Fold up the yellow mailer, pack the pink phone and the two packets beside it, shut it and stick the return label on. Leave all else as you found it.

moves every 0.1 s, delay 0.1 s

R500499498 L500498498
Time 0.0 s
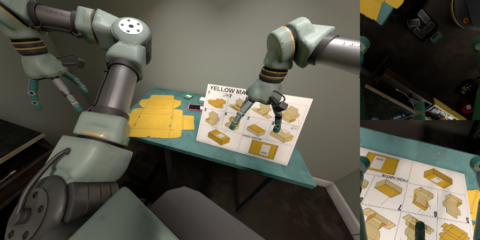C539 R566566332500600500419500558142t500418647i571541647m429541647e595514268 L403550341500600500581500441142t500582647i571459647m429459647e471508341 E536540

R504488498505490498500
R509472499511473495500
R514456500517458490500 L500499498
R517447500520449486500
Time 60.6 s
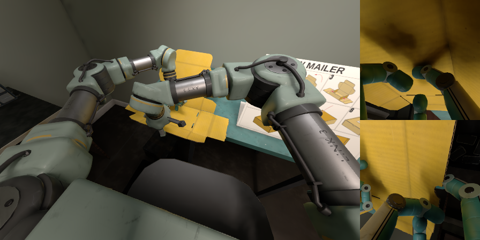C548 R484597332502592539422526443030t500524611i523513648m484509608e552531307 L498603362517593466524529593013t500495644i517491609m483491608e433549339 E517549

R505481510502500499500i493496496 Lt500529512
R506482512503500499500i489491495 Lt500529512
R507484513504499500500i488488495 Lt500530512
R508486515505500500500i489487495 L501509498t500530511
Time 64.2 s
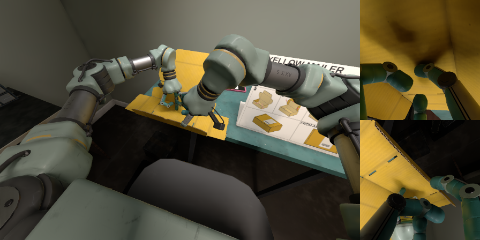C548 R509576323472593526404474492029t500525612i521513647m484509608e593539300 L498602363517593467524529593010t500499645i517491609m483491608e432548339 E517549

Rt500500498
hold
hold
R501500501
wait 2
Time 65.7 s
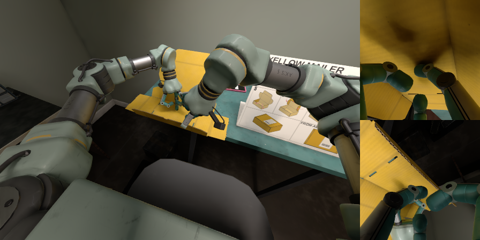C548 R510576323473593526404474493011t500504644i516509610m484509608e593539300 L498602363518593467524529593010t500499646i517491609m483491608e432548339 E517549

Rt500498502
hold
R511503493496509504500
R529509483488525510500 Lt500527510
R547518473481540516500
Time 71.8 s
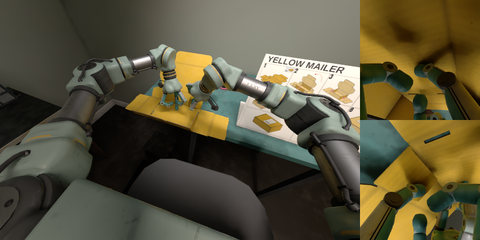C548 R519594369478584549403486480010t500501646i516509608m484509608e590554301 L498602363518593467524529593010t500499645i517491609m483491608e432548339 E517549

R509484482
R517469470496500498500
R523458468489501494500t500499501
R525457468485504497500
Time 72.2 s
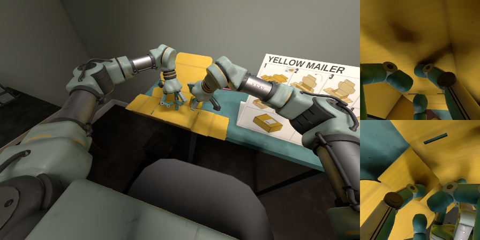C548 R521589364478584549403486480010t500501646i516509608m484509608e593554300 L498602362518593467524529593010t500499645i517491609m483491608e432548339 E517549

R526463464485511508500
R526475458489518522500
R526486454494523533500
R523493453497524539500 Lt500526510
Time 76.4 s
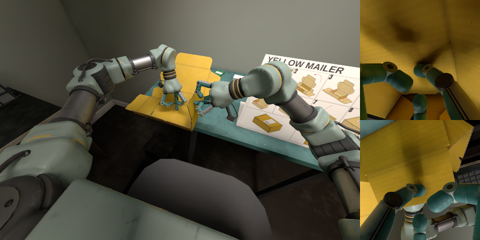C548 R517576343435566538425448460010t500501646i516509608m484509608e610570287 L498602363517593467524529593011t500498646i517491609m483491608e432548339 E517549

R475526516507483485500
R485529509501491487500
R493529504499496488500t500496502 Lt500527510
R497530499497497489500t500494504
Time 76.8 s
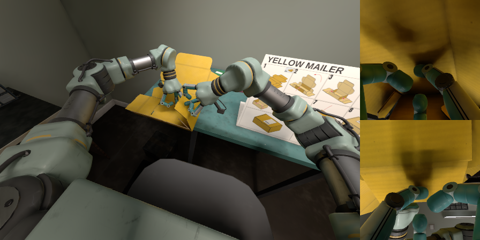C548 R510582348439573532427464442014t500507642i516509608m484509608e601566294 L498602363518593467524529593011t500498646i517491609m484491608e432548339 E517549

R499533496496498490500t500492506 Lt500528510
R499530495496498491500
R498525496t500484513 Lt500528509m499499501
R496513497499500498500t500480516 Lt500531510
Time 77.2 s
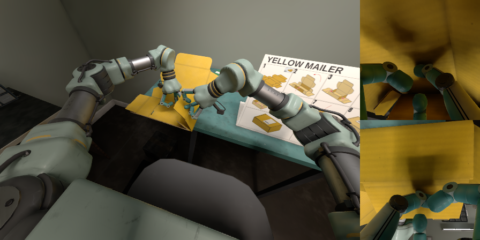C548 R511588348446579528425469441022t500519631i516509608m484509608e599563296 L498602363519592466524529593010t500498646i517491609m485491607e431549339 E517549

R494501497500502504500t500476519 Lt500530510
R500487492502504509500t500473520 Lm497499501
R512474485503507514500t500471520
R529469476499516519500t500472517
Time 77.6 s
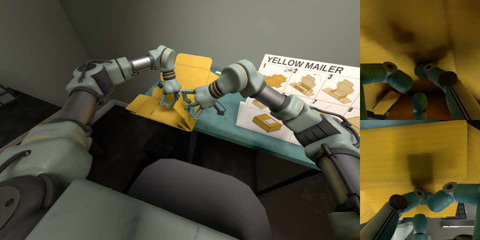C548 R511586346442576528426466442017t500512639i516509608m484509608e600564296 L498602363519592466524529593009t500499645i517491609m485491608e431549339 E517549

R548471466490529524500t500473512 Lt500528511m497499501
R561478463485531524500t500482506 Lm499500500
R567487470488523517500t500488503 Lt500527511m501500500
R563491480498506505500t500501500
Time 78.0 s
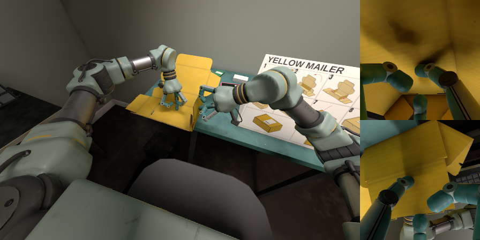C548 R525577337435565539424444466023t500479655i516509608m484509608e613572284 L498602362518593466524529593010t500500645i517491609m482490609e432549339 E517549

R554490487510488492500t500514495
R544486489519474484500t500517494
R536482489524465479500t500515494 Lt500526511
R531481489526461479500t500510495
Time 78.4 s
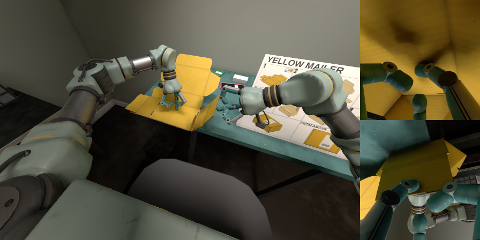C548 R542574332435565538426453453015t500492651i516509608m484509608e625571271 L498602363517593467524529593010t500500645i517491609m483490609e432549339 E517549

R529480489527460479500
R524483491523466483500t500503498
R516489494515478489500
R507494497t500501500
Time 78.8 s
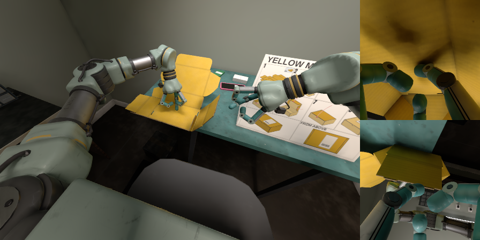C548 R551569329435570530446486417010t500499647i516509608m484509608e631561266 L498602363517593467524529593010t500499646i517491609m483490609e432548339 E517549

R502498499502496498500
Lt500527510
hold
hold
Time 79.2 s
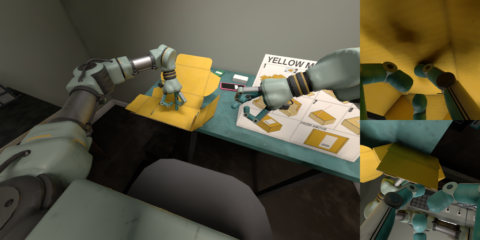C548 R552568328435571529451490414009t500500647i516509608m484509608e632559266 L498602363517593467524529593010t500499646i517491609m483490609e432548339 E517549

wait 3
R499500500
hold
Lt500527510
R499499500
hold
hold
R486487507489511495500 L500499498
R471477514478523491500 L498486499
R454473523468535488500 L488470502
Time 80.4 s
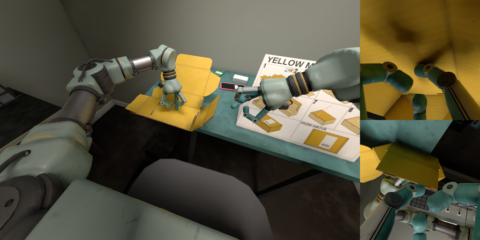C548 R551568329436571529449489415009t500500647i516509608m484509608e631558267 L498602363517593467524529593010t500499646i517491609m483490609e432548339 E517549

R444479529465543487500 L474457507t500521507
R437490532465547488500 L461450511502496499500t500512503
R434499532467550489500 L455448514503491497500t500483495
R434508532471551489500 L452456519505481494500t500479494
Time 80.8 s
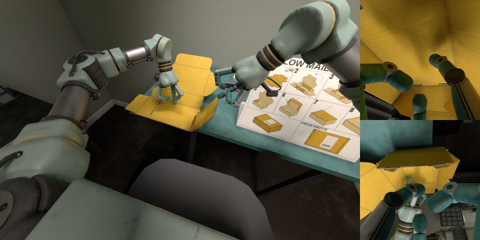C549 R536561336457588521418472450009t500500647i516509608m484509608e613539287 L492592364517593467524529593026t500525655i517491609m483490609e428541337 E517549

R437515531474551488500 L452465525506473491500t500480493
R444528528479546488500 L451474530507467489500t500489495
R452541523484540488500 L451480534509469487500
R463553516489531489500 L453488539514486486500
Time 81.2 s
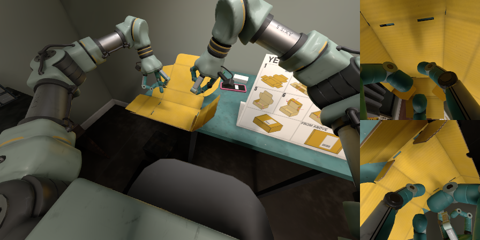C548 R517566347478597510403477509009t500500647i516509608m484509608e584530302 L478580372531592479502522598012t500503648i517491609m483490609e414538332 E517549

R473559511493523490500 L457496544522506486500
R484558505496515493500 L462504546530526490500
R492555502 L468510545533536495500
R498552500 L478508532526530498500
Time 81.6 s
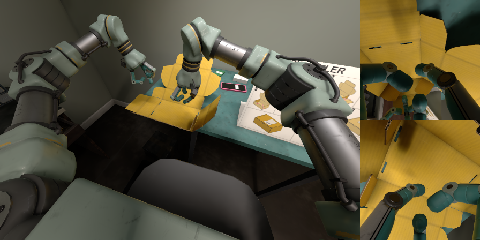C548 R507583351491600503408491539009t500500647i516509608m484509608e568536307 L464577386547588497500503600010t500501647i517491609m483490609e404541327 E517549

R500550499 L489505517516519500500
R501542499
R500532498
R500519498
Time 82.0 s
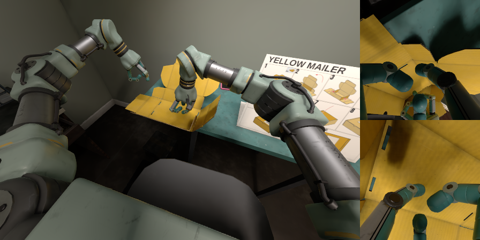C548 R506600352492600503409492542009t500500647i516509608m484509608e567547307 L459580394549587505526481595010t500500647i517491609m483490609e404542327 E517549

hold
Rt500496503
Rt500494504
hold
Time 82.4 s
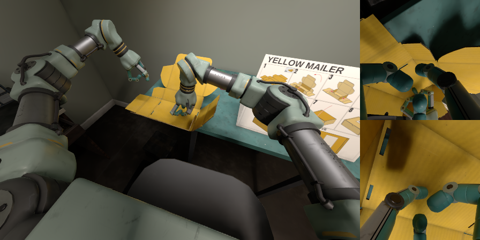C548 R506603352492600504410491542012t500505643i516509608m484509608e567550308 L458580395548587505526480594010t500500647i517491609m483490609e404542328 E517549

Rt500492505
Rt500492505
Rt500491506
Rt500490506 L500499500
hold
Rt500489507
Rt500488507
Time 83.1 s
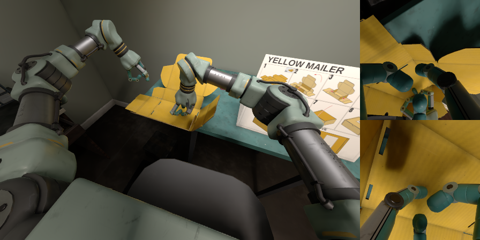C548 R506603352492600504410491542012t500504644i516509608m484509608e567550308 L458580395548587505526480594010t500500647i517491609m483490609e404542328 E517549

Rt500487507
Rt500487507
Rt500486508
L504505507
Rt500486508 L510517520
Rt500485508 L513532527
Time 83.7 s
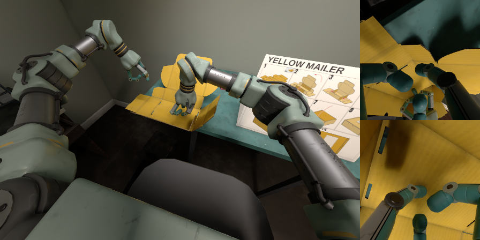C548 R506602352492600504410491542011t500503645i516509608m484509608e567549308 L458580396548587505526480594010t500500647i517491609m483490609e405542328 E517549

Rt500484508 L513545523
L510551511499499500500
Rt500483508 L510551500497498499500
Rt500482508 L512536490492495498500
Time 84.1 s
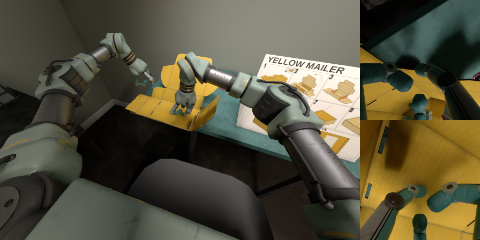C548 R506602352492600504410491542011t500503645i516509608m484509608e567549308 L462594403548587504526481595010t500500647i517491609m483490609e413547332 E517549

L514513481485492496500
Rt500482508 L512489473478485496500
L508474467473476498500
Rt500482509 L507469466474468503500
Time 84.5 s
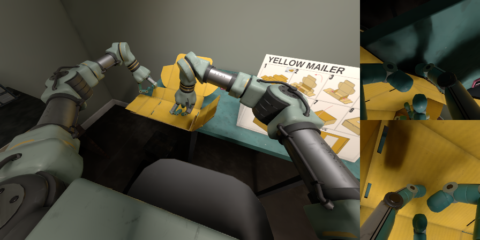C548 R506602352492600504410491542010t500502645i516509608m484509608e567549308 L466599397552585495516496599010t500501647i517491609m483490609e414552333 E517549

L510472468478462509500
Rt500481509e497508500 L515477471483459513500e485494492
Re497507500 L523483473488456513500t500498499e490506494
Rt500480508 L529487475493453512500e498519498
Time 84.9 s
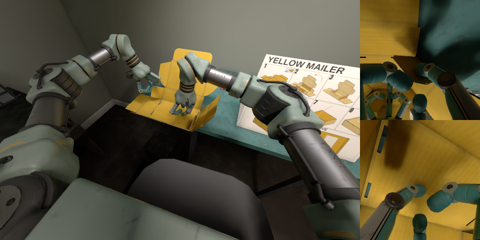C548 R506602352492600504410491542010t500502646i516509608m484509608e567549308 L469591387546589495475518595011t500501648i517491609m483490609e408548330 E517549

L536494478498452508500t500497498e503527500
Rt500480509 L543502484502453503500
R501510498t500480509 L546511492504461499500
L545519501504474497500
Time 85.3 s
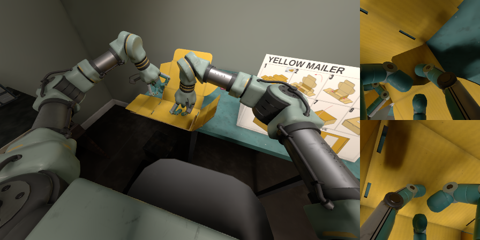C548 R506602353492600504410491542010t500501646i516509608m484509608e567549308 L480590381536592514430516570010t500500646i517491609m483490609e407555329 E517549

Rt500479509 L535520506502486498500
L522514506
L503499502
L483482495
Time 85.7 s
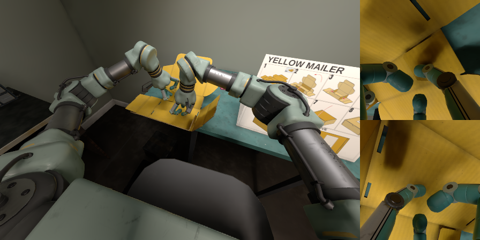C548 R506602353492600504410490542010t500501646i516509608m484509608e567549308 L490595383534591522420516557011t500498646i517491609m483490609e414561332 E517549

Rt500479508 L467466494499506501500t500501501
L458454496496517502500
Rt500479508 L452454496491524500500
L447463489485524495500t500501500
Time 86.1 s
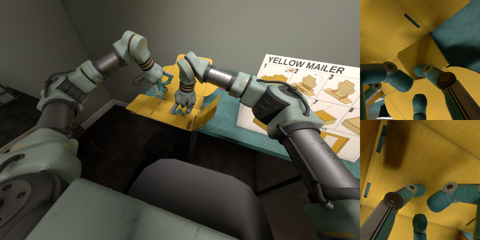C548 R506602353492600504410491542009t500500646i516509608m484509608e567549308 L481585381535592518425516564010t500499646i517491609m483490609e409556330 E517549

L441477479481515491500
L438488469479504490500
L440497460479490493500
L445504452481477497500
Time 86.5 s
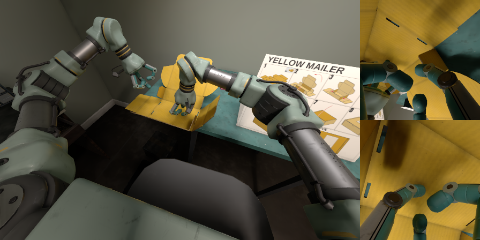C548 R506602353492600504410491542009t500501646i516509608m484509608e567549308 L462578374544590494437535570010t500500646i517491609m483490609e400548325 E517549

L451509446482466502500
L454512443484458505500
Rt500480509 L459519445485458505500
L466530452488462504500
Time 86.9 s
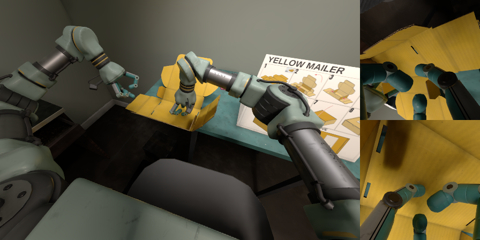C548 R506602353492600504410491542009t500500646i516509608m484509608e567549308 L446581358545589493418545535010t500500646i517491609m483490609e384551310 E517549

L478541465491472503500
L489551479494484502500
Rt500481509 L506546489
L523530495
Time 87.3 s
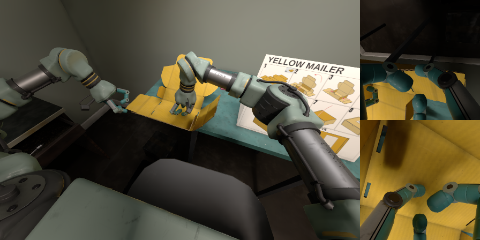C548 R506602353492600505410491542009t500501646i516509608m484509608e567549308 L439594348544590498410544505010t500500646i517491609m483490609e372551294 E517549

L534507504
Rt500480509 L533487517500500501500
L532476527499504505500
L536472528497509511500
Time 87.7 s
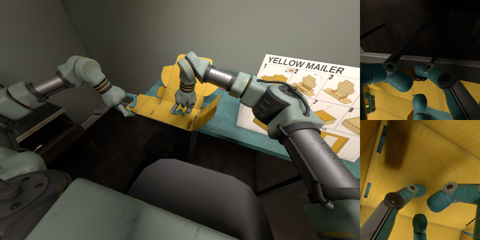C548 R506602353492600504410491542010t500501646i516509608m484509608e567549308 L448597350543590498410543504010t500500646i517491609m483490609e375554298 E517549

Rt500479508 L544474521496515515500
L552479509496519518500
L553487495496522516500t500498500
L551497482495523511500t500497499
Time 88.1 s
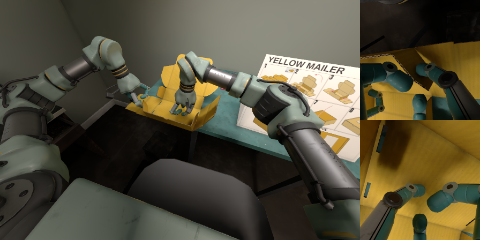C548 R506602353492600504410491542009t500500646i516509608m484509608e567549308 L460590356528595488406530517011t500502647i517491609m483490609e390554317 E517549

Rt500480509 L541507471495520507500
L530515464496513503500t500496498
Rt500480509 L518516466497507501500
L510511477
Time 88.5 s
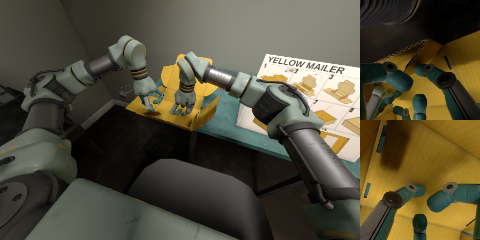C548 R506602353492600504410491541009t500501645i516509608m484509608e567549308 L472592347517596479409523534010t500499646i517491609m483490609e402552327 E517549

L501500495
L494487515e501483502
L486473528501498500500
L480461532503493500500t500501501
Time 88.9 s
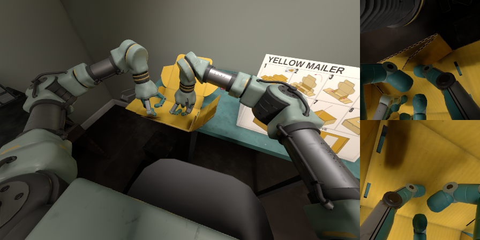C548 R506602353492600504410491542009t500501645i516509608m484509608e567549308 L473592345517596478410524535011t500498646i517491609m483490609e403553327 E517549

L474458530502485496500t500502501
Rt500481509 L470462529498477491500
L469472528493471486500
L470483528487470483500
